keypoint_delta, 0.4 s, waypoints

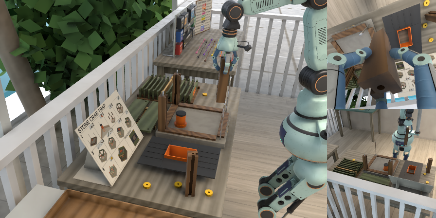R 284 486 1301, 0 100 2, -90 1 -43, 39, tips 0 -29 146, 22 12 146, -26 15 146. Base. Camera 951, 1 47 88, 100 -3 0

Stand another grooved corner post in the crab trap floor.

R537511580491499489512500518t500511496i494495497m512488494 B500500500
